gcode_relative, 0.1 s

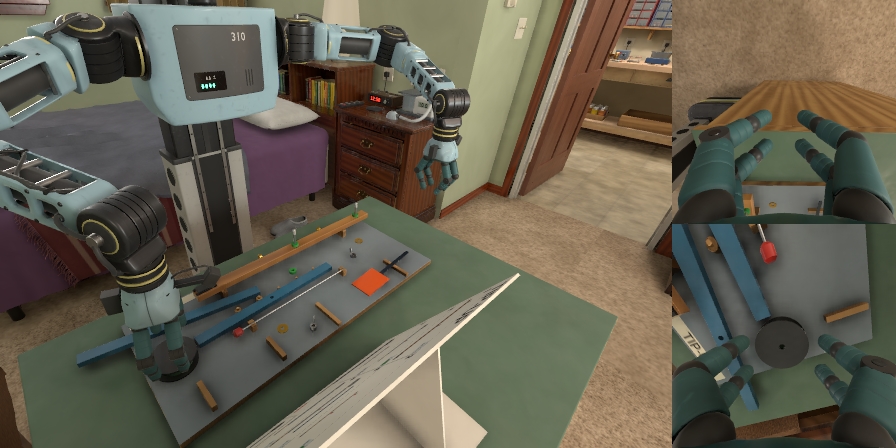R 481 -332 839, 0 -1 -100, 94 -34 0, 69, tips 19 -43 128, 19 43 128, -19 43 128, -19 -43 128. L 462 401 869, 0 0 -100, 100 1 0, 26, tips 18 21 131, 19 -21 131, -19 -20 131, -19 21 131. Base. Camera 883 -379 1274, -60 58 -54, 68 73 3

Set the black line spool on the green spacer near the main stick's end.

T1 G91 G1 X-0.6 Y0.1 Z-3.8 A0.1 B-0.2 C0.0 S68.6
T2 G91 G1 X0.0 Y0.0 Z0.0 A0.0 B0.0 C0.0 S26.2
